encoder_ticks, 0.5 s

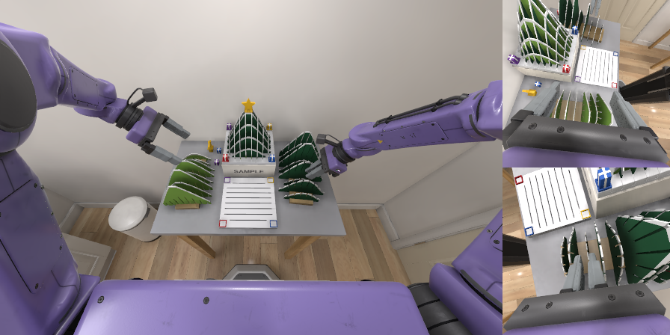R joints 148 20 -1 113 31 -44 80, 465 -215 989, 4 48 -88, 100 -10 -1, 13. L joints 156 -12 -24 109 88 -98 74, 462 212 1133, 0 -65 -76, -100 0 0, 94. Torso joints 797. Base. Head 0 54. Camera 123 0 1502, 58 0 -81, 1 -100 0
3730,2280,2041,3336,2399,1546,2959,13,3818,1911,1770,3288,3046,932,2886,94,797,0,0,2048,2052,2668

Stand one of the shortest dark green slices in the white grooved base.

3634,2305,2062,3318,2385,1629,2888,13,3818,1911,1770,3288,3046,931,2886,94,797,0,0,2048,2053,2666
